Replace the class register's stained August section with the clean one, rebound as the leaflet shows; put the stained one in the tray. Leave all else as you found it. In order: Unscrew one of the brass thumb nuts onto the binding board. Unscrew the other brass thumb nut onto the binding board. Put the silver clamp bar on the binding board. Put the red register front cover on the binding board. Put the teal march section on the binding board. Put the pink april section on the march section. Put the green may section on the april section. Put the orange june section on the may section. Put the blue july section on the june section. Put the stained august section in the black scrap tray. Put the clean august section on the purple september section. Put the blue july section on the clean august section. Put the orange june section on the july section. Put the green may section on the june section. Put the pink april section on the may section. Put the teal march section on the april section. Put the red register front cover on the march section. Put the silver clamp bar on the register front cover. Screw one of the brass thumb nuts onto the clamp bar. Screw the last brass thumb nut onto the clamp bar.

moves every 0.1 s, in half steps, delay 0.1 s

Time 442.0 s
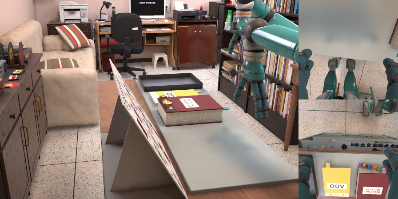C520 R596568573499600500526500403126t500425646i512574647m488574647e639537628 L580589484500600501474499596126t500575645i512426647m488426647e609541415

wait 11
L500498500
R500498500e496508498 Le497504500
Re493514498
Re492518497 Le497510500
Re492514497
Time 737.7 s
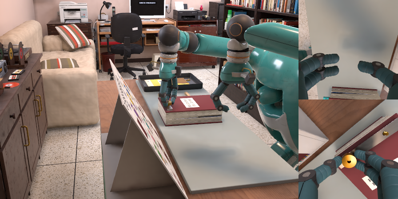C520 R519597516500600501543500590021t500481646i512518646m488519647e542557584 L562585461501600500402501482030t500524629i512477631m488477630e624543423

Rt500520491i500487495m500484494
Rt500530484i500479491m500475489
R500500500500502500500t500527485i500482492m500477490
R500500500500510500500t500522489i500486494m500480492
R500500500500524500500t500517493i500490496m500484494
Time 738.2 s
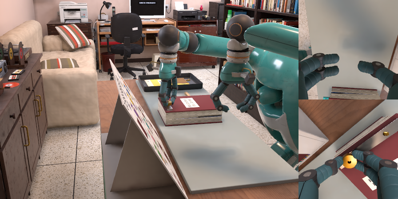C520 R519598515500600501544500590016t500484645i512515645m488518646e542557584 L562585461501600500402501482030t500524629i512477631m488477630e624543423

R500498500500548500500t500516493
R499498501499570501500
R499500501499590501500e500494508
R499500501499604501500t500516493i500491497
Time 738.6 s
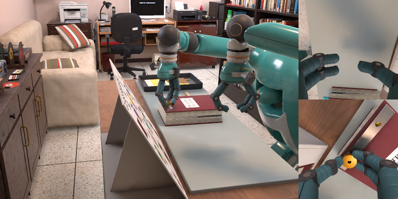C520 R519598516500600501566499575016t500483645i512515645m488518647e542558584 L562585461501600500402501482030t500524629i512477631m488477630e624543423

R499500501500610500500t500517493i500490497m500483494
R499500501500610500500t500518492i500489496m500482493
R499500501501610501500t500520491i500487495m500481492e501494501
R499500501500610503500t500522490i500485494m500479492
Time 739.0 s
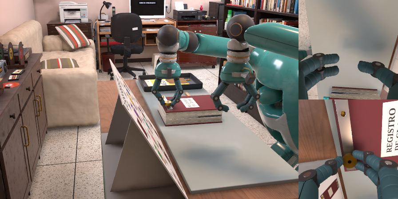C520 R519598516500600500600500497016t500484645i512516646m488518647e542557585 L562585461501600500402501482030t500524629i512477631m488477630e624543423

R499500501500610503500
R499500501500612500500t500521491i500486495e500494503
R499500501500612500500
R499500501500610503500t500519491i500487495m500481492
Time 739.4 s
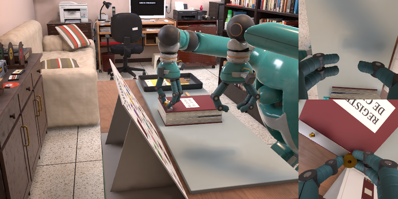C520 R519598516500600500565500424016t500484645i512515646m488518647e542556585 L562585461501600500402501482030t500524629i512477631m488477630e624543423

R499500501500610503500t500518492i500488496m500482493
R499500501500612500500t500517492i500489496m500483493e499494501
R499500501500612500500t500516493i500490496m500483494
R499500501501610501500
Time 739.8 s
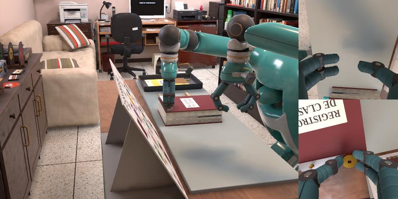C520 R520598516500600500488500401016t500484645i512516646m488518647e542555586 L562584461500600500402501482030t500524629i512477631m488477630e624543423

R499500501501610501500m500484494e501490501
R499500501501612501500 Le499506499
R499500501501612501500
R499500501500610500500e501492499
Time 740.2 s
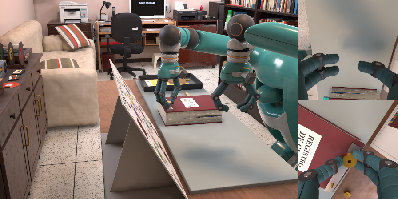C520 R520598516500600500418500442016t500484645i512516645m488518647e542554586 L562584461500600500402500483030t500524629i512477631m488477630e624543423

R499500501499610501500
R497500503500612503500
R497500503501612501500
R499500501500610500500e503490500
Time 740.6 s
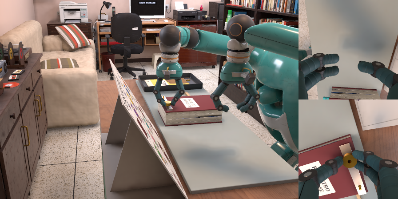C520 R520598516500600500401500511016t500484645i512516645m488518647e543553586 L562585460501600500402501482030t500524629i512477631m488477630e624544423

R497500503500610500500
R497500503500610500500
R499500501500610500500e503488500
R499500501500604500500t500517492m500483493
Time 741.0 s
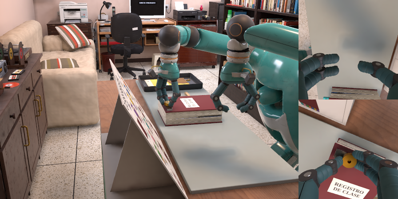C520 R519598515500600500450500587016t500483645i512515645m488518647e543552585 L562585460501600500402501483030t500524629i512477631m488477630e623544423

R499500501501566501500
hold
Rt500519491i500489496m500482493
R501500501500500500500m500481493
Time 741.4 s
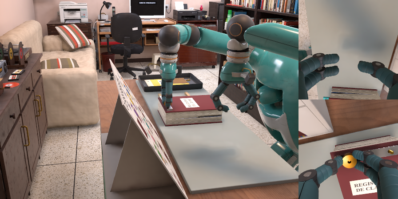C520 R519598515500600501498499600016t500483645i512515645m488518647e544550585 L562585461501600500402501482030t500524629i512477631m488477630e623544423

Rt500520491i500488496
hold
Rt500515494i500491497m500486495
R501500501500496500500t500505498i500497499m500495498
R501500501500486500500t500499500i500501500m500501500
R501500501500454500500t500498500i500502500m500502500
R503500500500420497500t500498500i500503500m500503500
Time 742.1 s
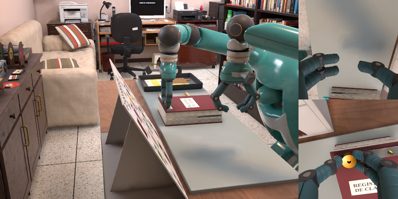C520 R519598515499600501496499600018t500482645i512515646m488518647e543550585 L562585461501600500402501482030t500524629i512477631m488477630e623544423

R503500500500400497500t500497500i500504500m500504500
R501500501500394500500e499502501
R501500501500390500500
R501500501500390500500t500498500i500501500
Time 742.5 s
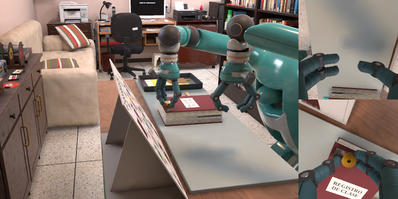C520 R519598516500600500431500573026t500478645i512520646m488522647e543552586 L562585461501600500402501483030t500524629i512477631m488477630e623544423

R501500501500390500500i500502500
R500500503501390499500e500500500
R500500503501390499500i500502501
R499500501499390499500
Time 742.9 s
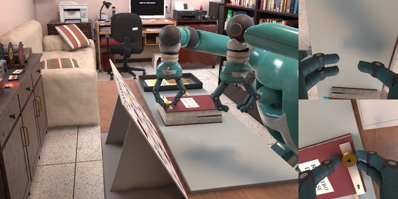C520 R520598516500600501400500498029t500476645i512522646m488523647e543553586 L562585461501600500402501482030t500524629i512477631m488477631e623544423

R499502501499390499500
R499500501500390500500
R499500501501390499500e501500499
R500500500501388499500
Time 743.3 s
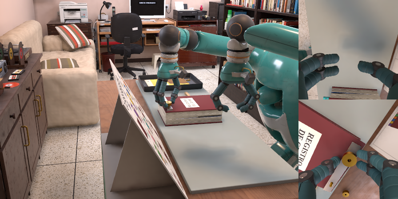C520 R519598517499600500434500425030t500476645i512524647m488523647e542555586 L562585461501600500402501482030t500524629i512477631m488477630e623544423

R499500501500390500500
R499502501501390499500
R497500500501390499500e500502497
R499500499500390500500
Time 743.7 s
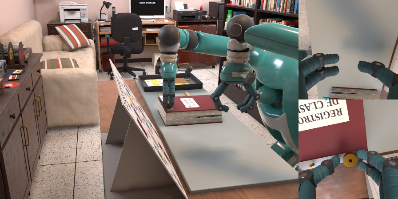C520 R519598517500600500512500401030t500476645i512523647m488523647e542556586 L562585461501600500402501482030t500524629i512477631m488477630e624544423

R497500500500390500500
R499500499501390499500
R499502499501390499500e501500499
R500500497499390499500
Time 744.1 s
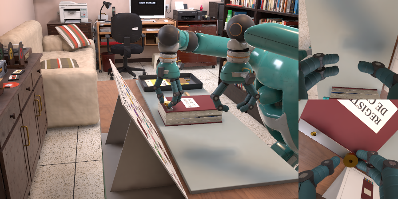C520 R519598517500600501581501442030t500476645i512523647m488523647e542557585 L562585461501600500402501483030t500524629i512477631m488477630e623544423

R500500497499390499500
R500502497500390500500
R499500499500388500500e500500497
R501500499501388499500
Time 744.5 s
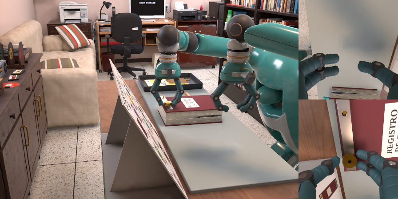C520 R518598516500600500598500521029t500476645i512523647m488523647e542558585 L562585461501600500402501482030t500524629i512477631m488477630e623544423

R501498499500390500500
R501500499500398500500e500500500
R501500499500436500500
R501500499500478500500
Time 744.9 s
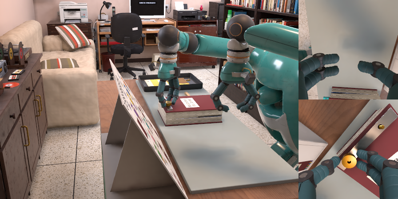C520 R519598516500600500552500586029t500476645i512523647m488523647e542558584 L562585461501600500402501482030t500524629i512477631m488477630e623544423

hold
hold
R499498501t500504500i500495500m500496500
R497496500500502500500t500505500m500495500
R499496499500510500500t500505500i500495500m500495500
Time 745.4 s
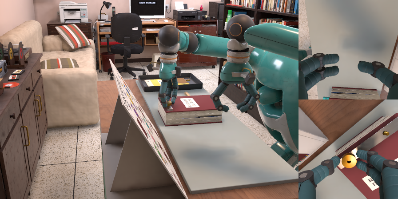C520 R519598516500600500543500590028t500477645i512522647m488522647e542558584 L562585461501600500402501482030t500524629i512477631m488477630e623544423

R500500500500524500500t500501500i500499500m500499500
R499500501500548500500t500513495i500490496m500490496
R499500501500572500500t500524488i500482492m500481492
R500500500500590500500t500527486i500479491m500477490e501496504
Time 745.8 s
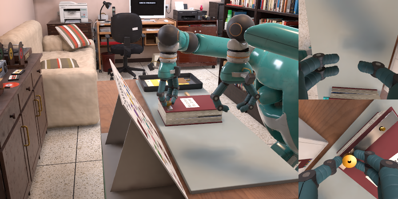C520 R518597516500600501560500580019t500482645i512517646m488519647e542558584 L562585461501600500402501482030t500524629i512477631m488477631e623544423

R500498500499602501500t500522489i500484493m500479491
R500498500500608503500t500520491i500485495m500479492
R500498500501610501500t500523489i500483494m500477491e501496501
R499498499500612500500t500525487i500481492m500475489
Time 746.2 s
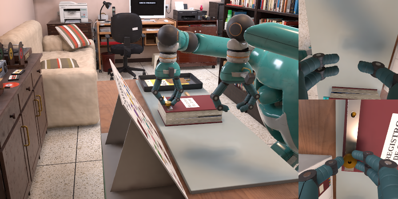C520 R518598516500600500598500518015t500484644i512515645m488519646e542557585 L562585461501600500402501482030t500524629i512477631m488477630e623544423

R497498500499612501500t500526486e500490503
R497498500500610503500t500524488m500476490
R497500500500610503500t500523488i500482492
R497500500500612503500
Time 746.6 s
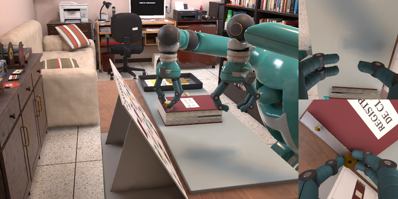C520 R519598517500600501580500440015t500484644i512515646m488518646e542556585 L562584461500600500402500482030t500524629i512477631m488477630e624544423

R496498501500612503500t500522489i500483493m500477491e500492503
R496498501500612503500m500478491
R496500501500612503500
R496500501499612501500i500484493e501492501 Le499500501
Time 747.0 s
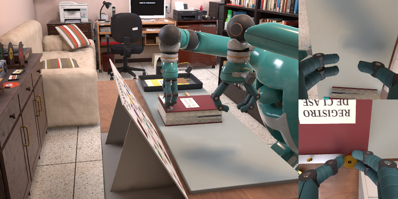C520 R520598516500600500509500400015t500484644i512514646m488518646e542555586 L562585460500600500402501482030t500524629i512477631m488477630e624544423

R494498503500612500500
R494498503501610501500
R494500503501610501500
R497500500501612501500e504488499
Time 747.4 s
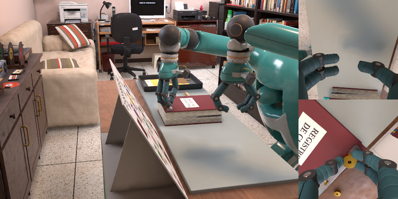C520 R520598516500600500432500427015t500484644i512514645m488518646e542554586 L562585460501600500402501482030t500524629i512477631m488477630e624544423

R499498501501612501500
R499498501500610500500
R499500501500610500500
R500500503501612501500
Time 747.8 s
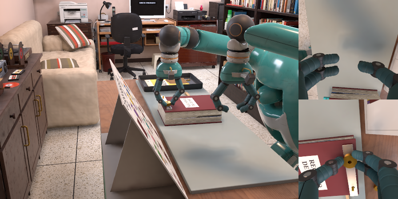C520 R520598516500600500400500501015t500484644i512514645m488518646e543553586 L562585460501600500402501482030t500524629i512477631m488477631e624543423

R500498503501612501500e503490500
R500498503500610500500
R501498501500610500500
R501498501500610500500e503488500
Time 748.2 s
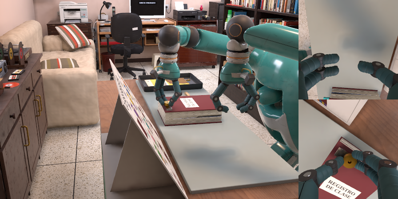C520 R519598515500600500434500575015t500484644i512514645m488518646e543552585 L562585460501600500402501483030t500524629i512477631m488477630e623544423

R501498501500602500500
R503498500500564500500
R504498499500524500500
hold
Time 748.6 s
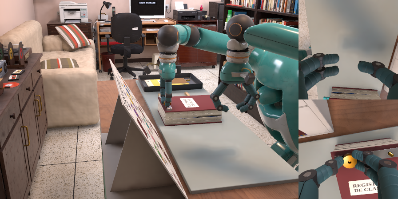C520 R518598516500600500496500600015t500484644i512514645m488518646e543550585 L562585461501600500402501482030t500524629i512477631m488477630e624544423

hold
R506498500500494500500t500516492i500488495m500483493
R506498500500484500500t500506498i500496499m500494498
R506498500500452500500t500499500i500501500m500501500
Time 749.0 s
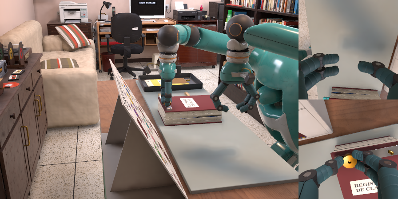C520 R518598516500600500499500600015t500484644i512514645m488518646e543550585 L562585461501600500402501482030t500524629i512477631m488477630e624544423

R507500499500418500500t500498500i500502500m500502500
R506500500500398497500t500498500i500503500m500503500e500502503
R504500502501390499500t500498500i500502500m500504500
R503500500500390500500i500501499m500502500
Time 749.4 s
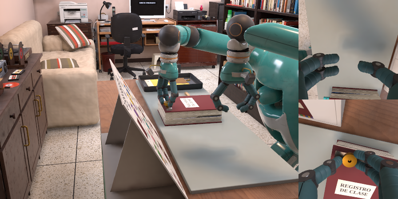C520 R519598516500600500448500585022t500481645i512519646m488520646e543551586 L562585461501600500402501482030t500524629i512477631m488477630e624544423

R501502501501390499500
R500500503501390499500
R500500503499390499500e498502507
R500500503499390499500
